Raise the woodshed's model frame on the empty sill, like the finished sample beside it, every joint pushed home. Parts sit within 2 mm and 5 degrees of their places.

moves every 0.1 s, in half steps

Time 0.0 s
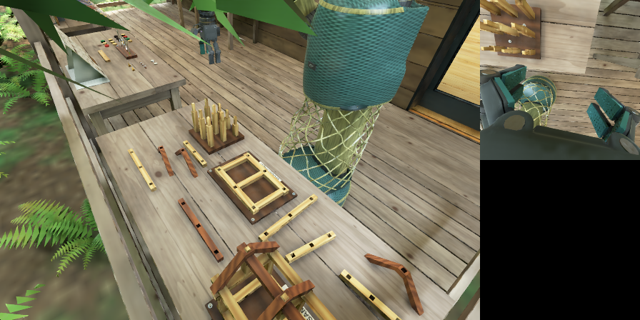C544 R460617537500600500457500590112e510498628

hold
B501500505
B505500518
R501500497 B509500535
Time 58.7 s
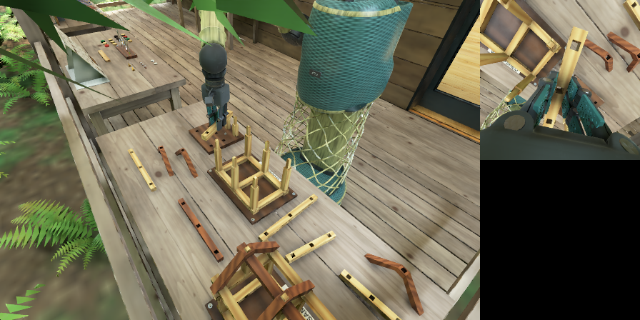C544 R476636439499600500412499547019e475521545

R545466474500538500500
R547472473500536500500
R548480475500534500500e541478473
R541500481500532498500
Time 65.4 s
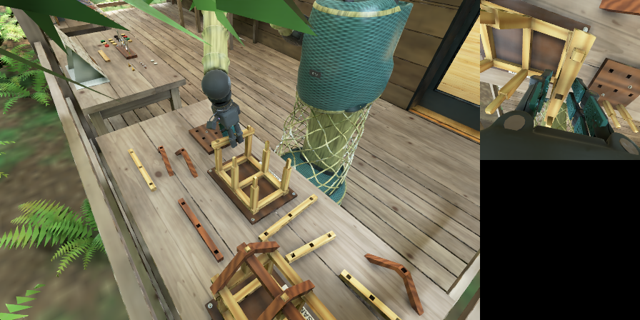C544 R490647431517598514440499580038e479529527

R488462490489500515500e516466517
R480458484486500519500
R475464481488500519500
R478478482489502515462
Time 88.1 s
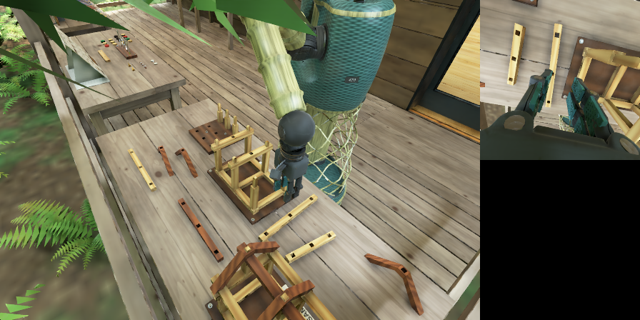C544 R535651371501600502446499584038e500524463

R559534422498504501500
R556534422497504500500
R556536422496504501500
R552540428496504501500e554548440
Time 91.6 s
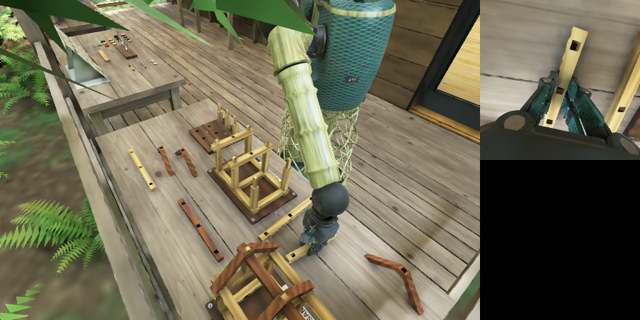C544 R553681345499600500452500587019e523548434

R489442518500498500500e475462530
R478426535500496500500
R464420550500494500500
R458424561500494500500
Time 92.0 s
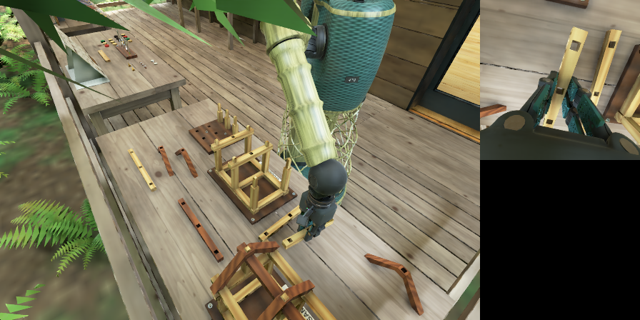C544 R548666352499600499449500586019e517537443

R457430564502494499500e447442567
R455430564503494500500e446448569
R453430565501494502500e448450572
R454430566501494502500e449452576
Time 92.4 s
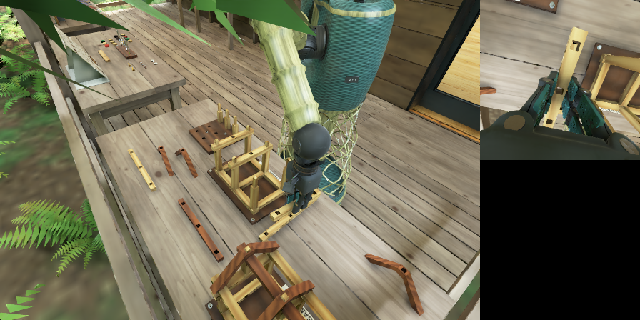C544 R539651366500600499446501584019e505524459

R454430566503494500500
R456430565503496500500
R456434562501496502500
R459442557501494502500e458474574
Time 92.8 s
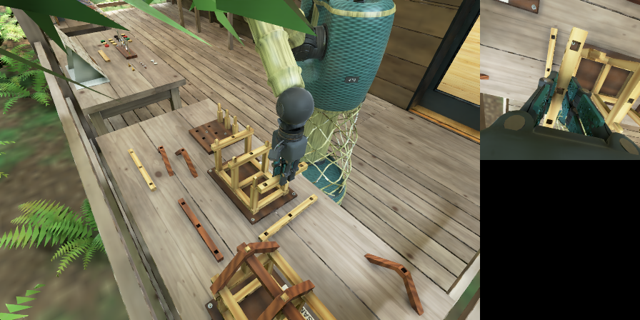C544 R529637380500600499443501582019e496515476

R466464549
R473488536503498500500
R486508520503498500500
R495518507500498500500
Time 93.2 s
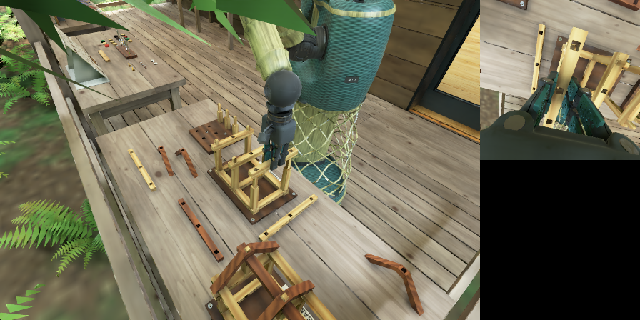C544 R523633388500600500440500580019e490513485

R500514503
R501504502
hold
hold
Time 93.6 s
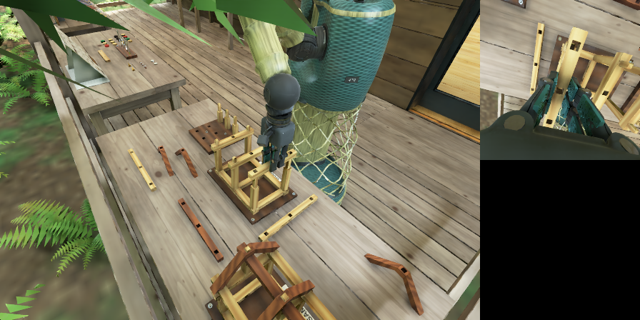C544 R523635388500600500440500580019e489514485

hold
R500504500
R500510500501500502500
R502512499
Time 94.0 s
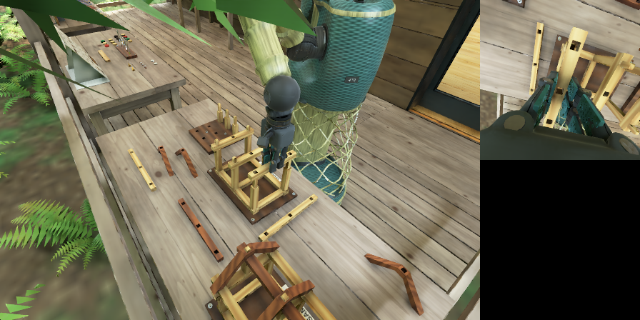C544 R523636388499600500440499580019e490514484

R503510500
R501506502
hold
hold
hold
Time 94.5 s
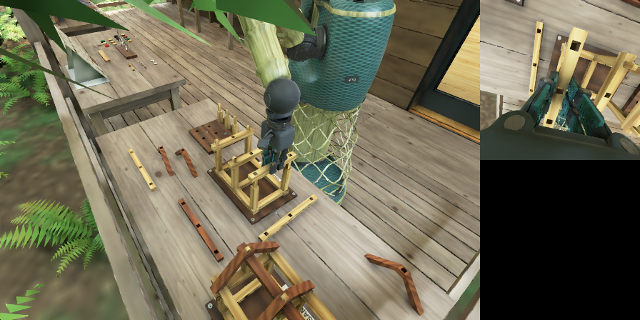C544 R523637388499600500440499580019e490514483

R500514500e496508495
R501528502e496510490
R500536500498500501500e501510486
R500532500
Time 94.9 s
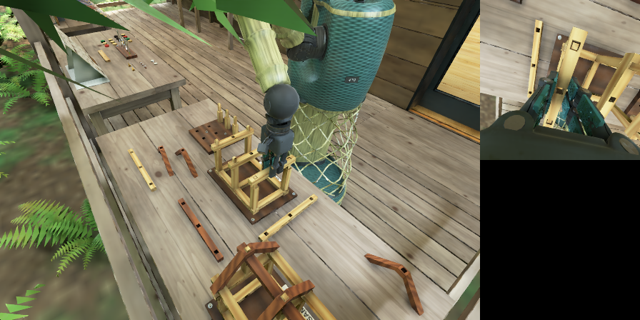C544 R523642388500600500440500580020e490516481

R501522502
hold
hold
R500514500
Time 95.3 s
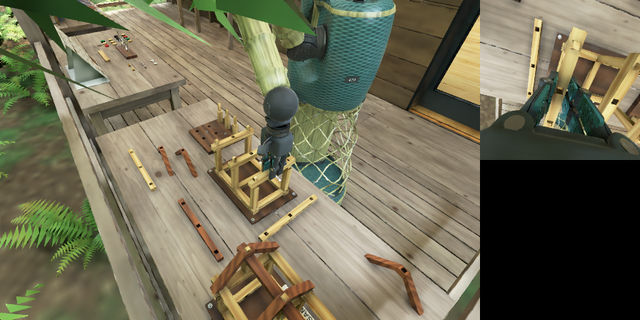C544 R523643388499600500440500580019e490517480

R498524501
R498530501
R498538501
R498538501
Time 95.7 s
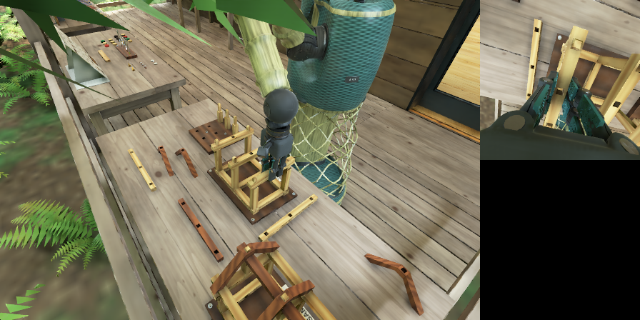C544 R523645388499600499440500580020e490517479

R501532502
hold
R504518505
R505518503
hold
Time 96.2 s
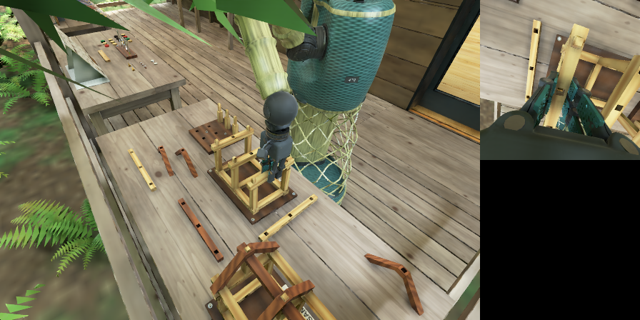C544 R523646387498600499440500580019e491517479

hold
R503516503502500499500
R501514502500500500500
R500508500
R500502500500500500519
hold
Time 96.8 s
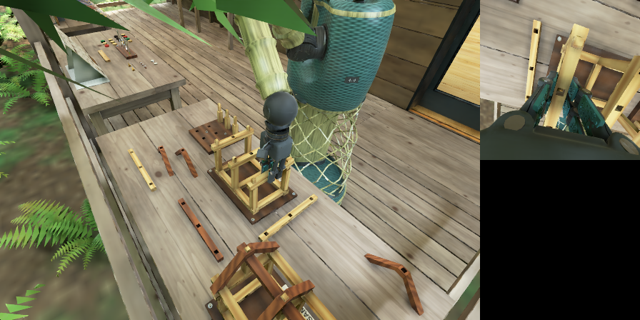C544 R522647387498600499440500580029e491517479

R501500502
hold
hold
hold
hold
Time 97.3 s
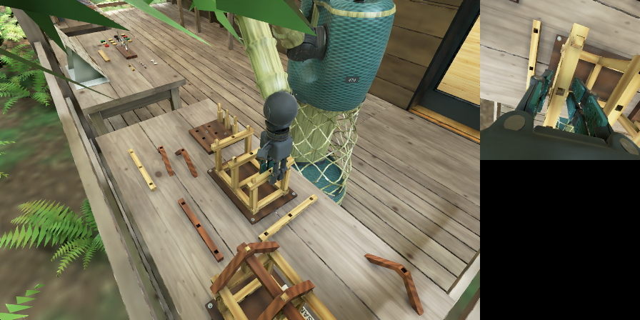C544 R523647388498600498440500580038e491516479

R501486502e492500507
R507470505
R517454514502500499500
R528448520
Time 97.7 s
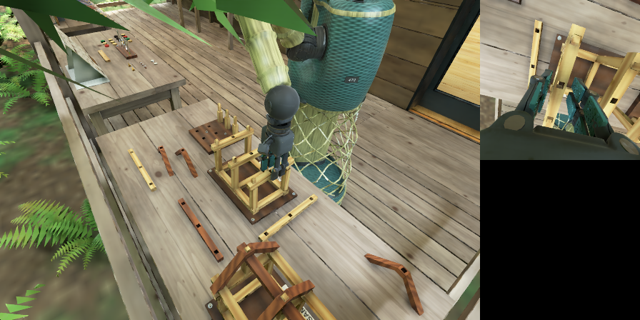C544 R524641389499600499440500580038e491514482

R531460521502500499500
R527482519502500499462e502490511
R515504511
R505516503
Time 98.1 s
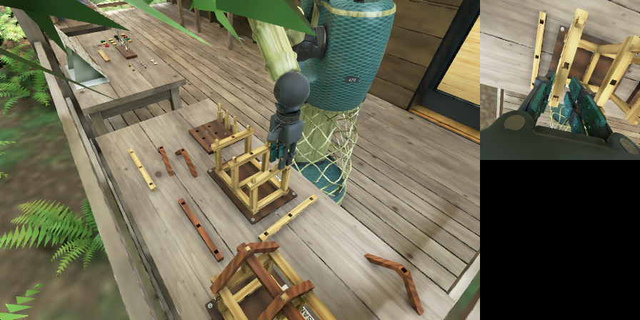C544 R529636392499600499440500580017e492511485

hold
R501504502
hold
hold
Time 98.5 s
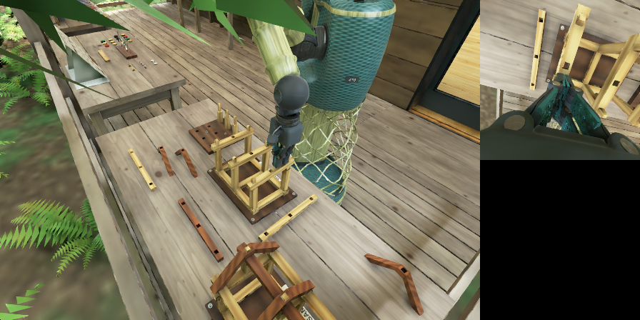C544 R529638393499600500440500580000e492512484

hold
R503508500502502499500
R503516500
R500520500500500500500
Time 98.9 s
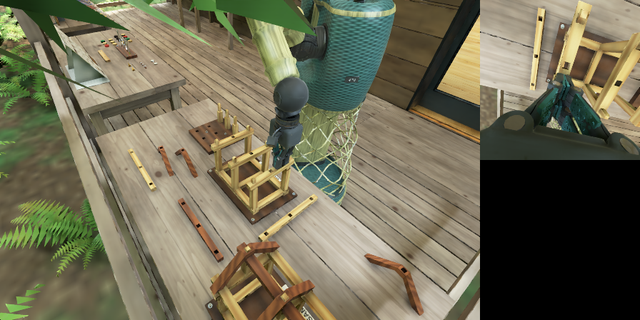C544 R529639393500600500441500581000e492512483

R500524500
R501528502
R503526503e499510490
R503524503
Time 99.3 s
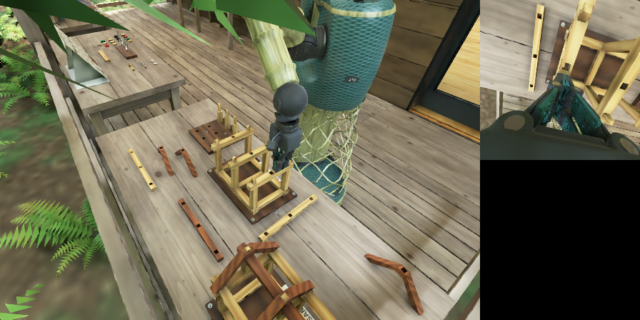C544 R530643393500600500441500580000e493513481

R504528505
R501530502
R497528500
hold
hold
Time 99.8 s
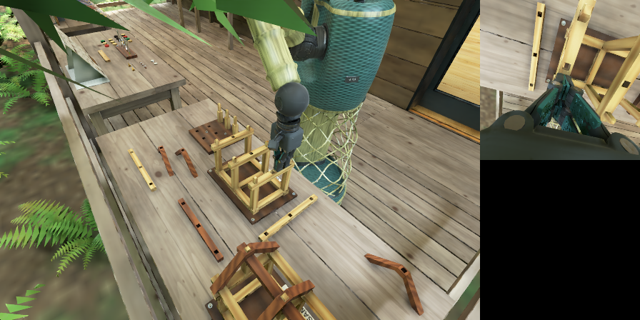C544 R531643394500600500440500580000e493513481

R499518498
R500506500500500500524
R500494500
R500486500
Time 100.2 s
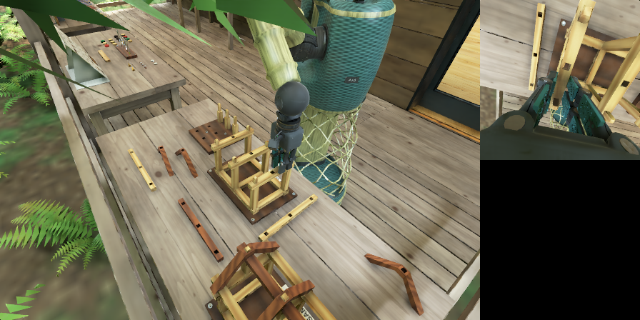C544 R531642394500600500440500580030e493513482

R501486502
R503492500
hold
hold
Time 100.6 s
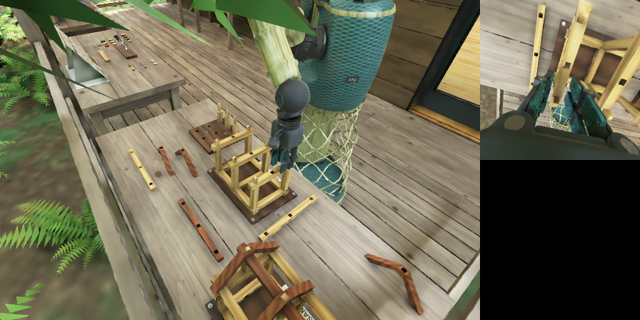C544 R531641394500600500440500580030e493512483

R500500500
hold
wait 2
R496488495e491502505
R486476491e487502509
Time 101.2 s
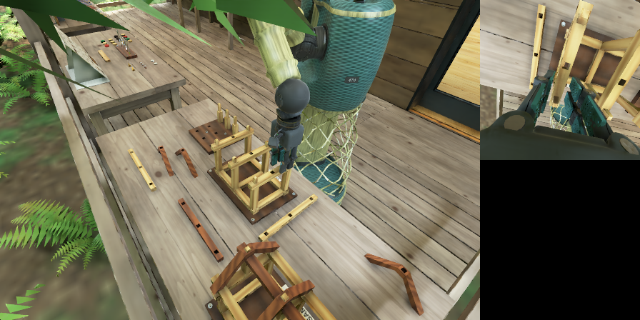C544 R531641394500600500440500580030e493512483

R466474476e484508506
R447482461e479520497
R443500456e480526489
R450516464500500500470e484526482
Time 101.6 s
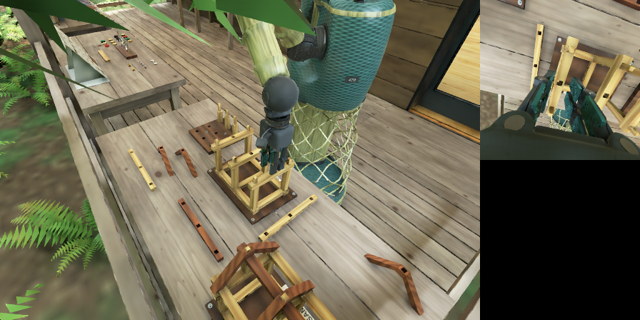C544 R521636386500600500440500580030e488516483

R470524478e491520484
R489522491e498512486
R500512500e502504493
R501502502e502500499
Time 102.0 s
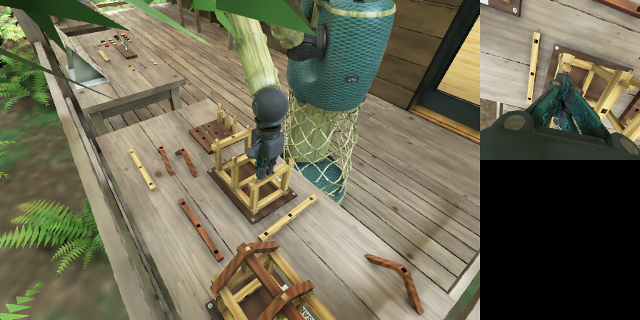C544 R516641383500600500440500580000e487519480

hold
hold
hold
R502514499
